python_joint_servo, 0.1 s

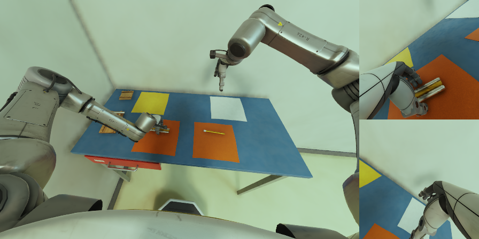R joints 78 52 -53 97 -120 86 -123, 670 -126 465, 0 0 -100, 100 0 0, 104, tips 9 -10 133, 25 112 135, 6 113 135, -11 113 131. L joints 74 54 -120 117 13 -58 123, 572 187 151, -1 0 -100, -100 -3 1, 51, tips 13 -17 134, 25 -85 136, 6 -85 136, -11 -85 131. Torso joints 849. Base. Head 6 50. Camera 134 8 795, 63 7 -77, 11 -99 0
right.servo_j([1.359, 0.910, -0.932, 1.695, -2.088, 1.499, -2.140])
right.gripper.move(0.104)
right.move_thumb(0.009, -0.010, 0.133)
right.move_index(0.025, 0.112, 0.135)
right.move_middle(0.006, 0.113, 0.135)
right.move_ring(-0.011, 0.113, 0.131)
left.servo_j([1.297, 0.936, -2.089, 2.046, 0.221, -1.017, 2.140])
left.gripper.move(0.051)
left.move_thumb(0.013, -0.017, 0.134)
left.move_index(0.025, -0.085, 0.136)
left.move_middle(0.006, -0.085, 0.136)
left.move_ring(-0.011, -0.085, 0.131)
torso.move(0.849)
base.move(0.000, 0.000, 0.000)
head.move(0.106, 0.874)

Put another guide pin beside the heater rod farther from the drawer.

right.servo_j([1.359, 0.911, -0.932, 1.696, -2.088, 1.499, -2.139])
left.servo_j([1.315, 0.951, -2.084, 2.071, 0.239, -1.024, 2.129])
left.move_index(0.025, -0.084, 0.136)
left.move_middle(0.006, -0.084, 0.136)
head.move(0.107, 0.874)
